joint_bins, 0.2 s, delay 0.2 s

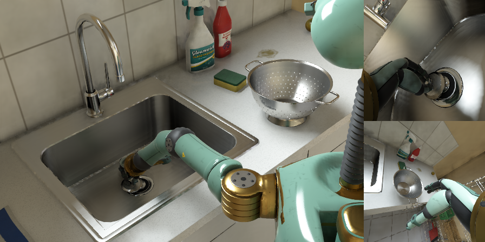R joints 152 -5 77 40 117 100 -135, 384 5 520, 0 0 -100, 100 0 0, 81, tips 13 -10 103, 18 89 104, 3 90 105. L joints 89 34 -16 50 -51 7 70, 458 512 31, 9 8 -99, -72 -68 -12, 14, tips 13 -25 104, 18 -52 105, 3 -50 105. Torso joints 668. Camera -541 221 999, 80 10 -60, 8 -100 -5

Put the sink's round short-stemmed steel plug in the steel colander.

128 127 128 126 128 129 127 255 128 128 128 128 128 128 128 128 128 164 123 112 160 116 132 129 0 128 128 128 128 128 128 128 128 128 127
